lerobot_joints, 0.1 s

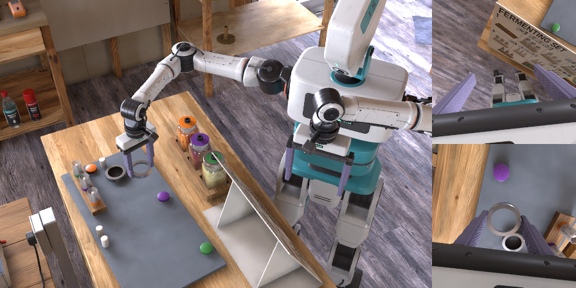R joints 63 91 -65 90 -90 87 -66, 365 -580 101, 1 -1 -100, 90 -43 1, 70. L joints 128 9 -97 71 -54 102 -117, 440 18 375, 0 0 -100, 0 -100 0, 128. Torso joints 406. Base. Camera 1362 165 1374, -66 -30 -69, -41 91 -1
{"right_j1.pos": 62.8, "right_j2.pos": 91.2, "right_j3.pos": -65.4, "right_j4.pos": 90.1, "right_j5.pos": -90.2, "right_j6.pos": 87.0, "right_j7.pos": -65.7, "right_grip.pos": 55, "left_j1.pos": 128.4, "left_j2.pos": 9.0, "left_j3.pos": -97.0, "left_j4.pos": 70.6, "left_j5.pos": -53.8, "left_j6.pos": 101.8, "left_j7.pos": -116.8, "left_grip.pos": 100, "t1.pos": 406.2, "forward.pos": 0.0, "left.pos": 0.0, "turn_left.pos": 0.0}

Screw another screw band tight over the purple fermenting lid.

{"right_j1.pos": 62.9, "right_j2.pos": 96.6, "right_j3.pos": -64.2, "right_j4.pos": 98.2, "right_j5.pos": -87.0, "right_j6.pos": 88.4, "right_j7.pos": -79.5, "right_grip.pos": 47, "left_j1.pos": 128.4, "left_j2.pos": 9.1, "left_j3.pos": -97.0, "left_j4.pos": 70.7, "left_j5.pos": -53.8, "left_j6.pos": 101.7, "left_j7.pos": -116.8, "left_grip.pos": 100, "t1.pos": 406.2, "forward.pos": 0.0, "left.pos": 0.0, "turn_left.pos": 0.0}
